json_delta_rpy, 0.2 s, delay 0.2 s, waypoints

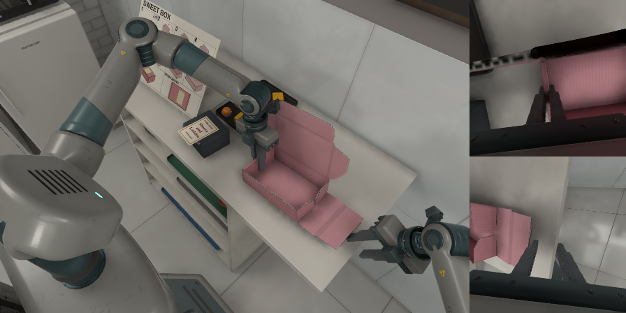R 562 -287 31, 0 42 -91, -1 -91 -42, 45. L 565 81 27, 0 -16 -99, -1 -99 16, 9. Camera 128 -266 819, 41 43 -80, 72 -69 0

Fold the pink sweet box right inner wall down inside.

{"right": {"position": {"x": 0.5, "y": 21.3, "z": 2.6}, "rotation": {"roll": 2.5, "pitch": -0.2, "yaw": 0.0}}, "left": {"position": {"x": 0.2, "y": 0.2, "z": -1.9}, "rotation": {"roll": 0.4, "pitch": -0.1, "yaw": 0.0}, "grip": 0.00}}
